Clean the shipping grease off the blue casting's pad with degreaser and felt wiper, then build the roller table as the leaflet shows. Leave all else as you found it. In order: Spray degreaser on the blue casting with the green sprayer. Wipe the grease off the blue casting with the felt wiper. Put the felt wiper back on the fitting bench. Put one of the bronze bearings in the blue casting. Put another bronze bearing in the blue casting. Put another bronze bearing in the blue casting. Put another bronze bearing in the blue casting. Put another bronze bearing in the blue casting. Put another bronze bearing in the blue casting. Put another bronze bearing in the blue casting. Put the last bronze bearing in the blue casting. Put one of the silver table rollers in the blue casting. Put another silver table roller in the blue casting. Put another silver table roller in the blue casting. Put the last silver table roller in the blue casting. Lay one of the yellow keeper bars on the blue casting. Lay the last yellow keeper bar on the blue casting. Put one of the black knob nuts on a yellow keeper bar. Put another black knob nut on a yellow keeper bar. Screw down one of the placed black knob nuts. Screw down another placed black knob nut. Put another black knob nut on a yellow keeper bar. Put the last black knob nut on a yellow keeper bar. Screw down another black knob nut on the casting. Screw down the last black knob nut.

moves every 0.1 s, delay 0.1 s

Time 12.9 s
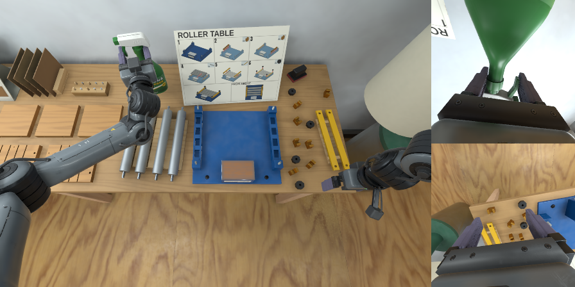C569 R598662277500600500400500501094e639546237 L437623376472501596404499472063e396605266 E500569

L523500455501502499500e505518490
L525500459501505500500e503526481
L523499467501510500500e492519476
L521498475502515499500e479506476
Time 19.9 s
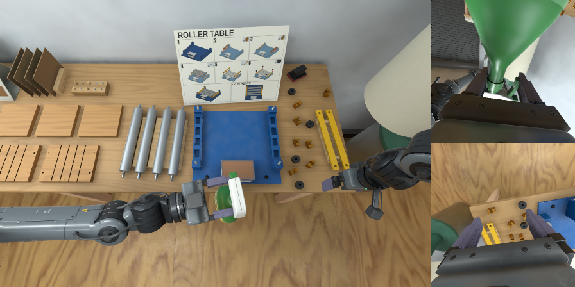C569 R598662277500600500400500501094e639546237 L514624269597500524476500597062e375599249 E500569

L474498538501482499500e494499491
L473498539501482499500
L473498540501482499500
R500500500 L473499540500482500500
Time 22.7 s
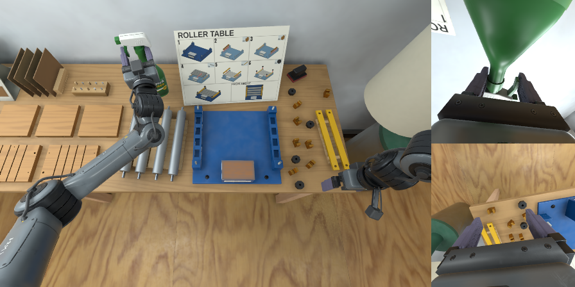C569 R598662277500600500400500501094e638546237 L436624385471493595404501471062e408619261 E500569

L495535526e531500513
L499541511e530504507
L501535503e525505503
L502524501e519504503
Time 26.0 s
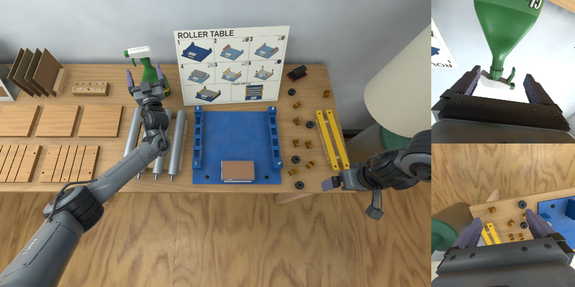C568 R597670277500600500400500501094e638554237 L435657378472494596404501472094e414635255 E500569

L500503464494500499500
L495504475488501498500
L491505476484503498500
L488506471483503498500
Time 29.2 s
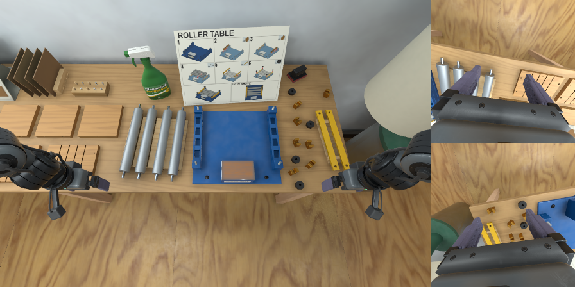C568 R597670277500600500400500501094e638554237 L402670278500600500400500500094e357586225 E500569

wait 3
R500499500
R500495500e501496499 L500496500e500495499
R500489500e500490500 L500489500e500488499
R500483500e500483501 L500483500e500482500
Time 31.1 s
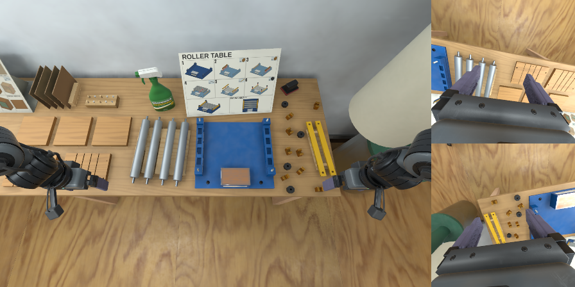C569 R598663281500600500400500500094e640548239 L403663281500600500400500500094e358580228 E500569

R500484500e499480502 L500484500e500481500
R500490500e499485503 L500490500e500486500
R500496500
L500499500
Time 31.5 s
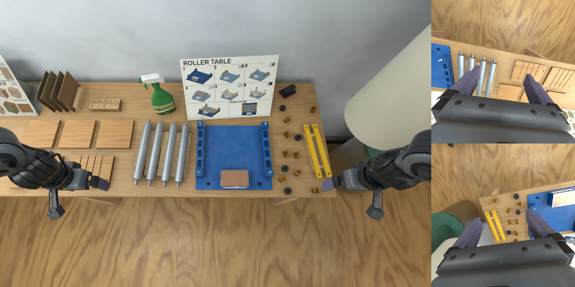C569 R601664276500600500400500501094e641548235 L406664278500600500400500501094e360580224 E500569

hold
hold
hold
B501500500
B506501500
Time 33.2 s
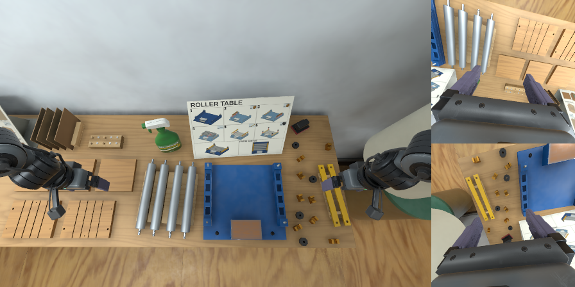C569 R598665285500600500400500499094e639549248 L403664283500600500400500499094e358581233 E500569

B562512500
B558511500
B553510500
B548509500
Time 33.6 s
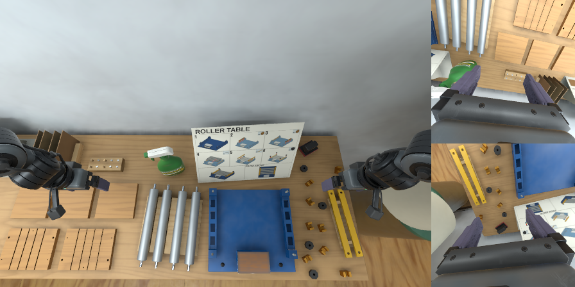C568 R598664292500600500400500499094e639548255 L403664291500600500400500499094e358580240 E500569

B540508500
B532506500
B523504500
B515503500
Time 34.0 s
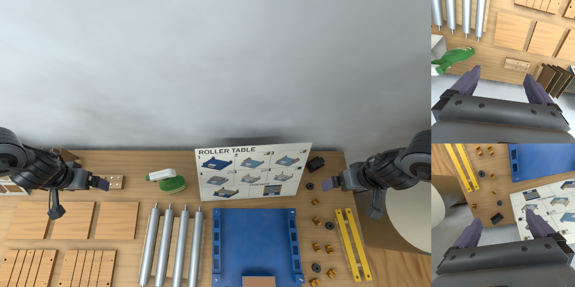C568 R602665283500600500400500501094e643549243 L407664284500600500400500500094e362581232 E500569

hold
R500500499
hold
hold
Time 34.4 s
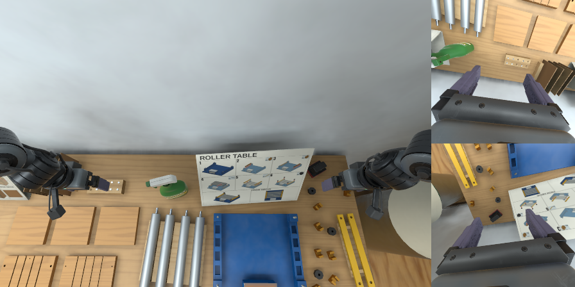C568 R598666279500600500400500500094e639550238 L403666279500600500400500500094e357583226 E500569

hold
hold
R502502496500503500460
R504505491500506500460
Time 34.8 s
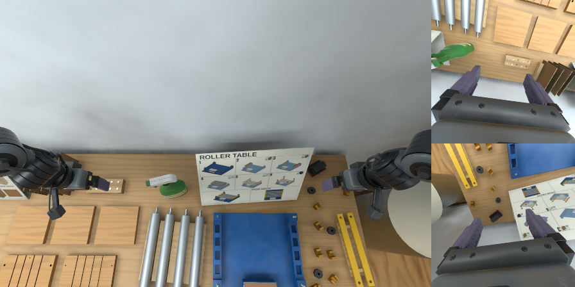C568 R598666279500600500400500501094e639551237 L403666280500600500400500500094e357583226 E500569

R508509484500510500460
R512513478500514500500
R513515475500516500460
R513515474500517500468
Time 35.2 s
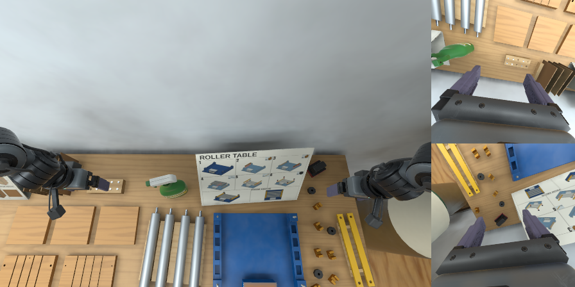C568 R602671271500600500402500519067e644558226 L403666279500600500400500500094e357583226 E500569

R513515476500518500500
R512516479500518500500
R511516487500517500500
R511515494500517499500
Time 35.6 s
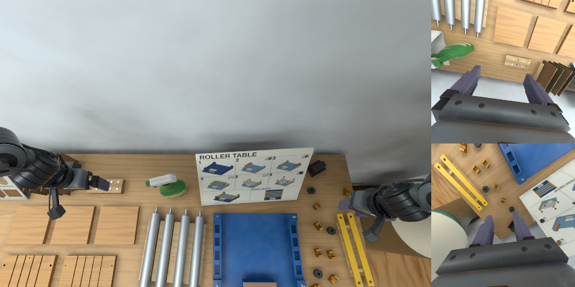C568 R607678261499600500410499544042e646579206 L403666279500600500400500500094e357583226 E500569

R510512503500514499500
R508511508500511500500e500495513
R507509510500509500500e498509506
R506510514500509500500e494531497
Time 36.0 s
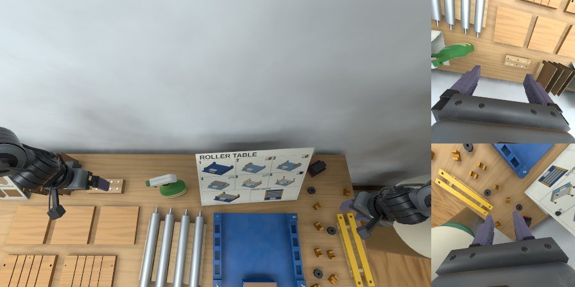C568 R612683263500600500421500561042e646580208 L403666280500600500400500500094e357583226 E500569

R505512523500510500500e489547499
R504514531500511500500e485550508
R504514537500510500500e483544519
R504514544500510500500e484533531
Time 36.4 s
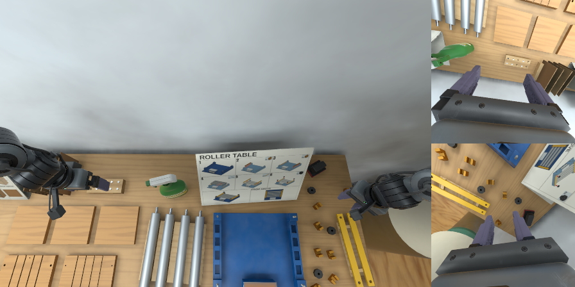C568 R614688272500600500430500572042e642596208 L403666279500600500400500500094e357583226 E500569

R503513549500510499500e485521541
R503512551500510499500e485512544
R503513550501511500500e484507544
R504517549501513500500e480509542
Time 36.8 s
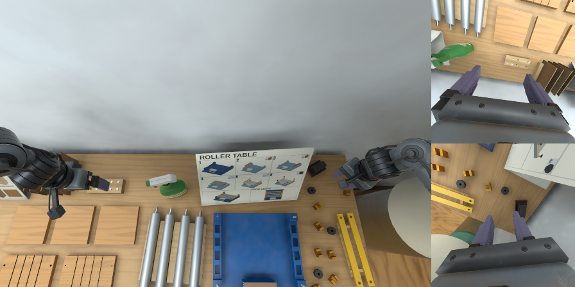C568 R615695294500600499444500583042e633607230 L403666280500600500400500500094e357582226 E500569

R504525543501511499500e476514537
R502535533
R501543519
R501546508
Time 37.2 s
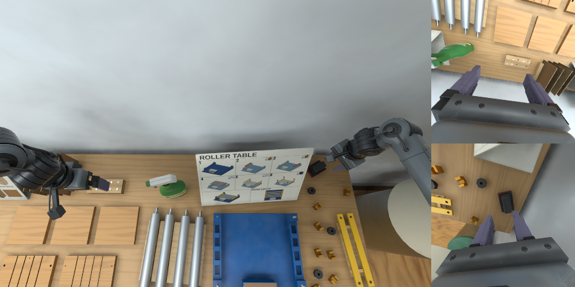C568 R616706310500600500454500589042e624612242 L403666279500600500400500500094e357583226 E500569

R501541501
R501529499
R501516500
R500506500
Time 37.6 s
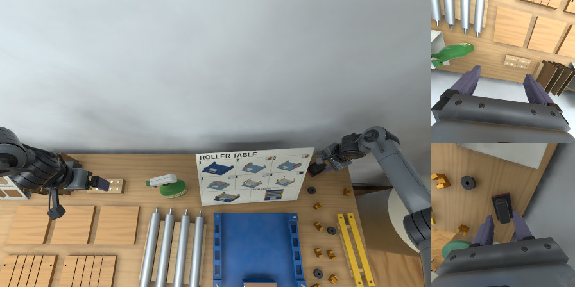C568 R617722312500600500454500589042e616618247 L403666279500600500400500500094e357583226 E500569

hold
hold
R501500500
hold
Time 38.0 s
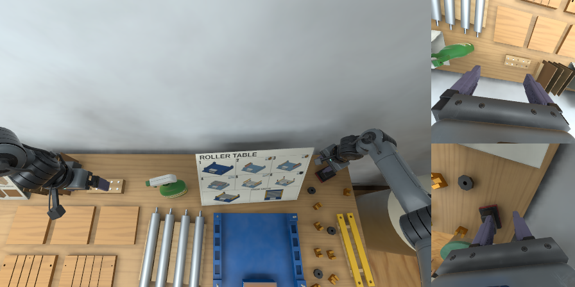C568 R617724312500600500454500589042e615619247 L403666279500600500400500500094e357583226 E500569

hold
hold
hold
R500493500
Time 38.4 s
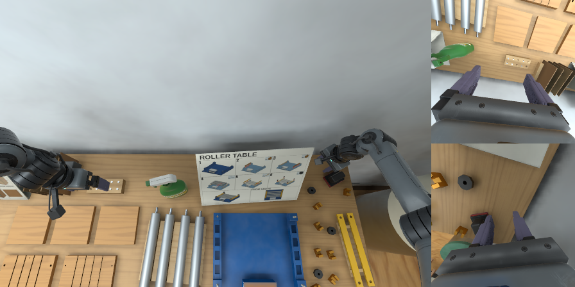C568 R617724312500600500454500589042e615619247 L403666279500600500400500500094e357583226 E500569

R502486498500500500516
R515487491500501500500
R527493483
R535504478499501501500
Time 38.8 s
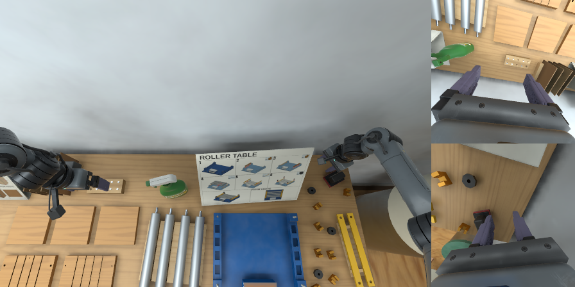C568 R621719310500600500455500589042e621616242 L403666280500600500400500500094e357583226 E500569

R535513479
R526513483500501500500
R517508489
R508504495
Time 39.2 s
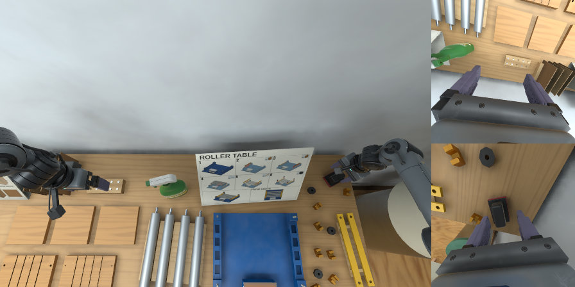C568 R633723302500600500455500590058e622616240 L403666279500600500400500500094e357582226 E500569

R503501499
hold
hold
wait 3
R500505500
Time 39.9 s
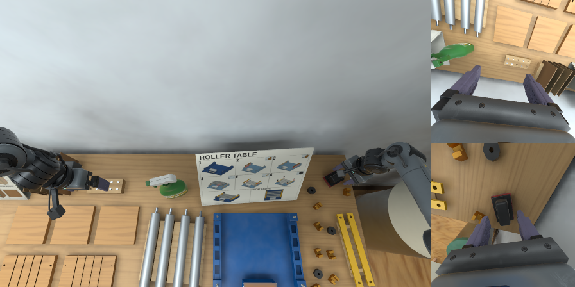C568 R635724301500600500456500590058e623616239 L403666279500600500400500500094e357583226 E500569

R500511500
R500518500
R500522500
R499519500
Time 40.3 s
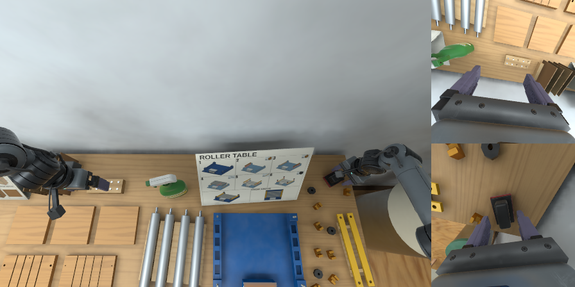C568 R635730301500600500456500590058e618619243 L403666279500600500400500500094e357583226 E500569

R500513501500501500460
R501507500500500500460
R500503500500500500460
hold
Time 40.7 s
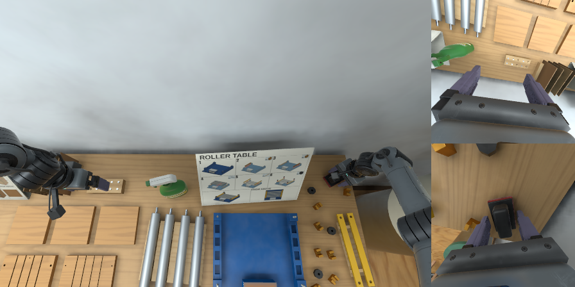C568 R635735301499600500456500590056e614620246 L403666279500600500400500500094e357583226 E500569

R500500500500500500466
hold
hold
hold
hold
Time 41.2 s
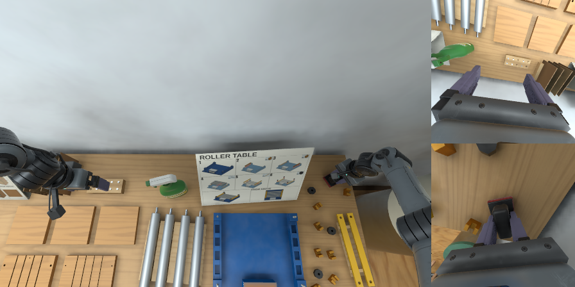C568 R635735301500600500456500590032e614620246 L403666279500600500400500500094e357583226 E500569

hold
R500492500
R499484499
R493478490
R485476480500499500500
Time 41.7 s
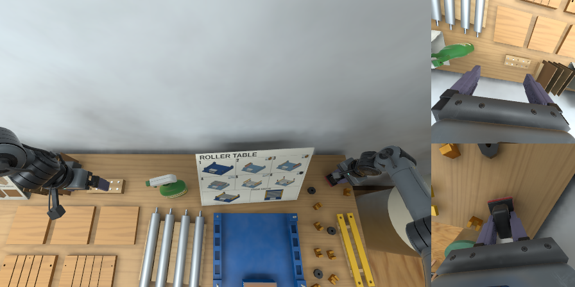C568 R634729299500600500456500590032e621618239 L403666280500600500400500500094e357582226 E500569

R479481472500493501500
R475489469500487501500
R471494465500486501500
R468495461500487500500
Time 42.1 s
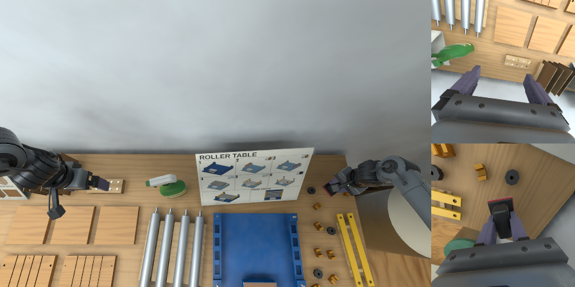C568 R623723285500600500443500582032e630613224 L403666279500600500400500500094e357583226 E500569

R468495459500487500500
R468496460500488501500e513484481
R467496460499488501500
R468495459500488500500
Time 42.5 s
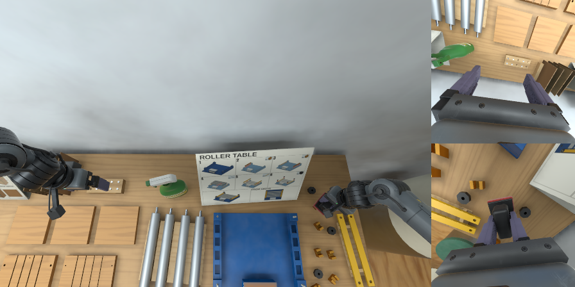C568 R611721270500600500430500571032e635608216 L403666279500600500400500500094e357582226 E500569

R468495459500488500500
R468495459500488500500
R468495460500488501500
R468495459500488501500
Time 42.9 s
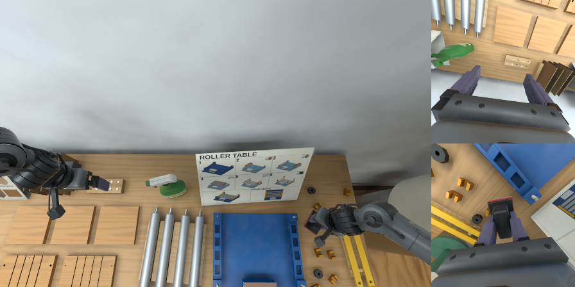C568 R595719249500600500417500555032e639602208 L403666280500600500400500500094e357582226 E500569

R469495459500488500500
R468495459500488500500
R468496459500488500500
R468496460500488500500
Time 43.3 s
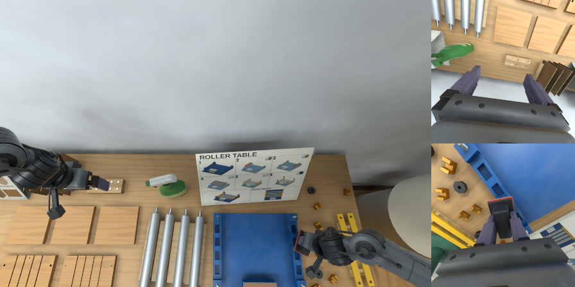C568 R581717231500600500408500539032e639602203 L403666279500600500400500500094e357582226 E500569

R468495459500488500500
R468495459500488500500
R468495459500487501500
R467495460500487501500e492511488
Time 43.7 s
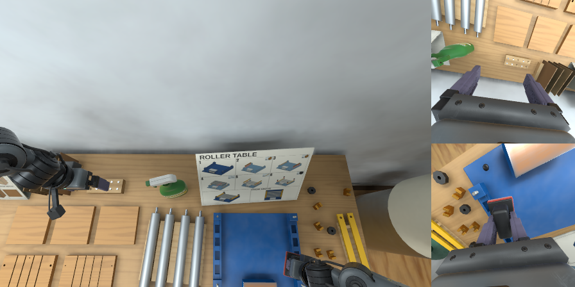C568 R566715213500600500402500521032e637605197 L403666279500600500400500500094e357582226 E500569

R470496463500487500500e490515490
R473497467501486500500
R478502471501489500500
R483509476
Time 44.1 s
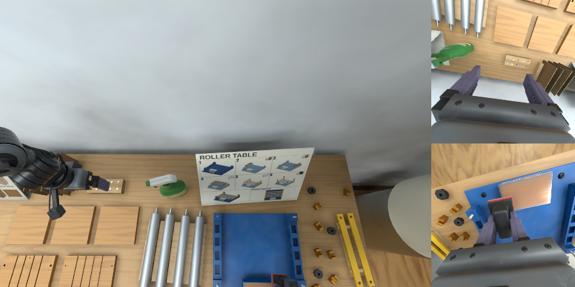C568 R554714197500600500400500502032e631613192 L403666279500600500400500500094e357583226 E500569

R490513487
R497514495
R500509500
R500503500
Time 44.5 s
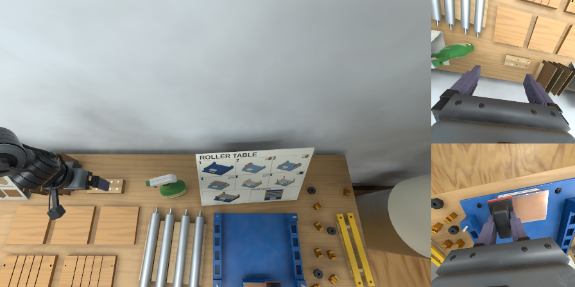C568 R552719193500600500400500501032e628618191 L403666280500600500400500500094e357583226 E500569

hold
hold
R497502501
R490502501
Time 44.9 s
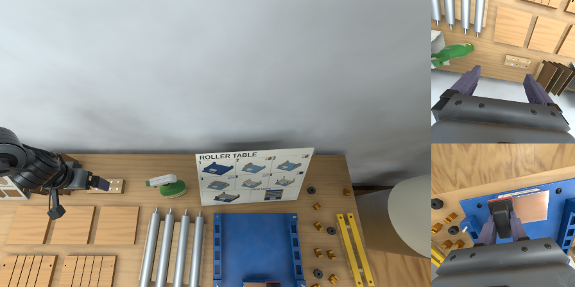C568 R551719193500600500400500501032e627618190 L403666279500600500400500500094e357583226 E500569

R480503501
R472503501
R468503501
R466503501
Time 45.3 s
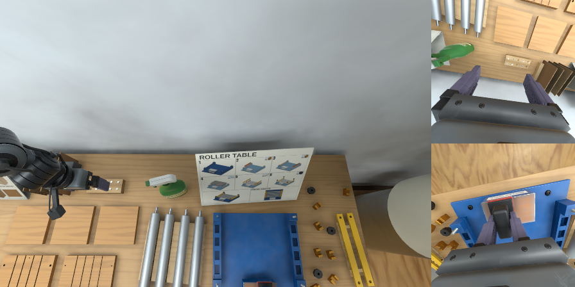C568 R541719194500600500400500501032e620626190 L403666279500600500400500500094e357583226 E500569

R468503501
R473503501
R484503501
R501503500
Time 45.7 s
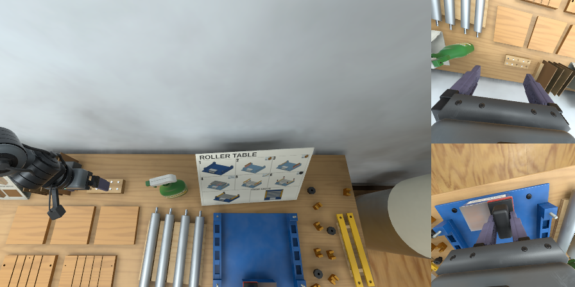C568 R530719194500600500400500501032e611634191 L403666279500600500400500500094e357583226 E500569

R516503500
R528503501
R535503501
R536503500
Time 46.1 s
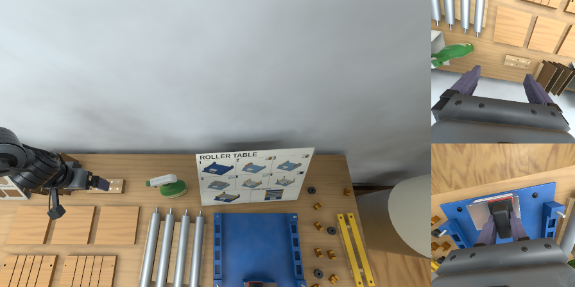C568 R538719194500600500400500501032e615630190 L403666279500600500400500500094e357583226 E500569

R533503500
R527503500
R517504501
R501504501
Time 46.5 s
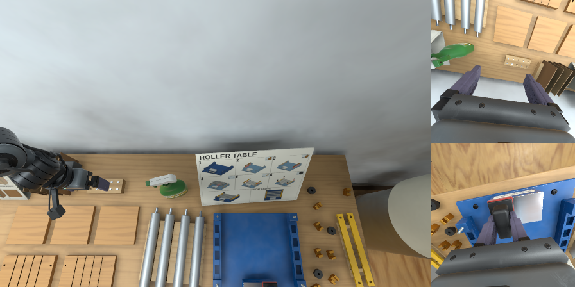C568 R550719193500600500400500501032e626619188 L403666279500600500400500500094e357582226 E500569

R486504501
R474504501
R467504501
R465504501
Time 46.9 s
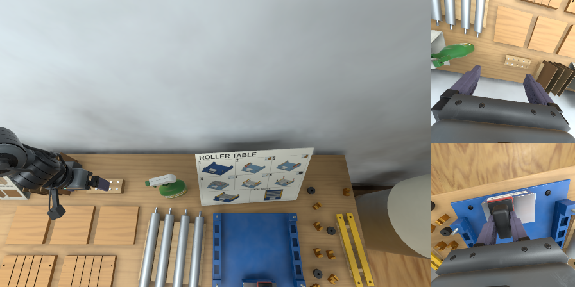C568 R543719193500600500400500501032e622623188 L403666279500600500400500500094e357583226 E500569

R468504501
R474503501
R484503501
R500504501
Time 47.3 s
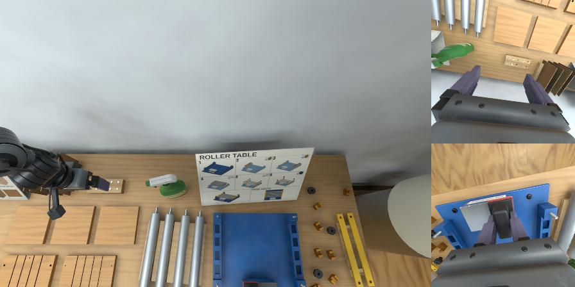C568 R531719194500600500400500501032e611633189 L403666279500600500400500500094e357583226 E500569

R516504501
R529504501500500499500
R535504500
R537503500
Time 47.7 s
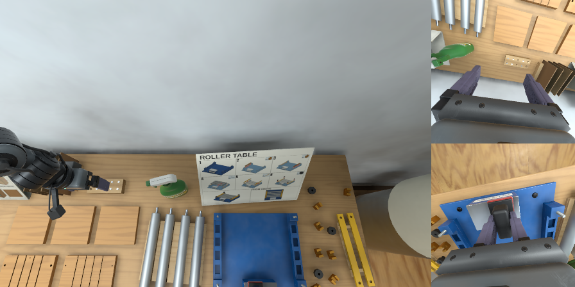C568 R539719194500600500400500501032e618627187 L403666279500600500400500500094e357583226 E500569

R534503500
R528503501
R520504501
hold
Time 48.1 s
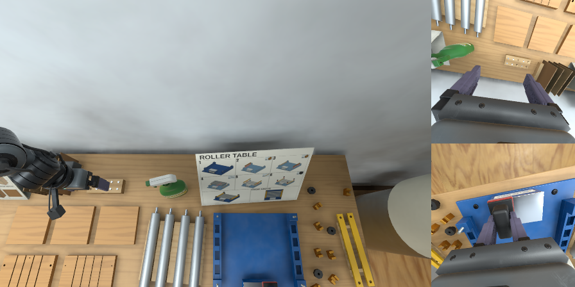C568 R550719194500600500400500501032e625619186 L403666279500600500400500500094e357582226 E500569

hold
hold
R501494500
R504488502
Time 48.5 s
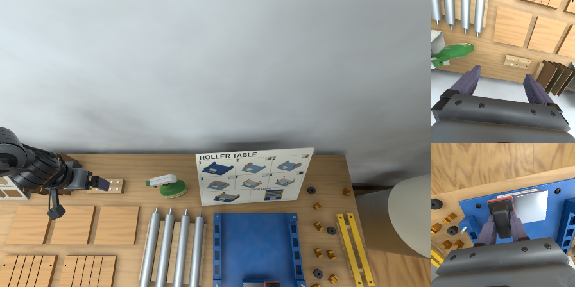C568 R551718193500600500400500501032e627617186 L403666279500600500400500500094e357583226 E500569

R511485514500502500500
R518487528500505500500
R523493537500509500500
R525499539500513501500
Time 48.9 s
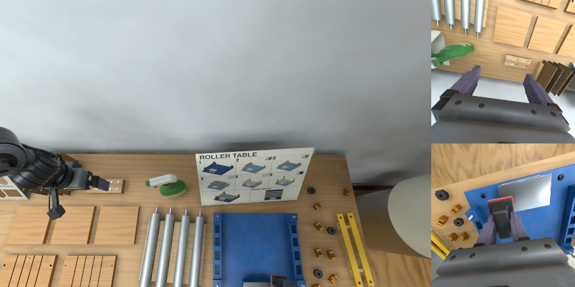C568 R557713202500600500400500507032e631612189 L403666280500600500400500500094e357582226 E500569

R528502541500514500500
R530503542499513500500
R530503543499513500500e504497517
R529503543499513500500e503499517
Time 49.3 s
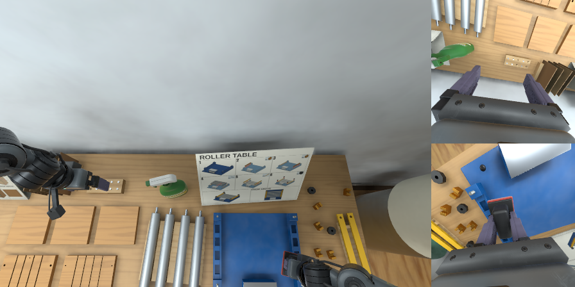C568 R569714220500600500404500527032e636606193 L403666279500600500400500500094e357582226 E500569

R529504543500512500500e501501515
R529504543500512500500e499503514
R529503543500512499500e499504514
R528503544500512499500
